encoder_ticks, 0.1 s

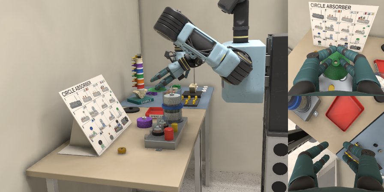R joints 63 74 -40 126 -81 113 -83, 363 -298 222, 1 0 -100, 69 -72 0, 33, tips 19 -25 131, 19 24 131, -19 24 131, -19 -25 131. L joints 130 21 -107 141 -113 98 39, 406 79 254, 83 18 -53, 20 -98 -1, 0, tips 19 8 130, 19 -5 130, -19 -17 131, -19 17 131. Torso joints 700. Base. Camera 69 1327 506, 29 -93 -23, -96 -29 -5
2768,2891,1595,3486,1122,3337,1103,33,19,-25,131,19,24,131,-19,24,131,-19,-25,131,3524,2291,829,3654,757,3158,2489,0,19,8,130,19,-5,130,-19,-17,131,-19,17,131,700,0,0,2048

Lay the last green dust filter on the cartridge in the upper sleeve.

2767,2891,1596,3487,1121,3336,1103,32,19,-25,132,19,24,131,-19,25,131,-19,-25,131,3527,2258,895,3636,748,3096,2414,0,19,7,130,19,-2,129,-19,-11,130,-19,10,129,700,0,0,2048
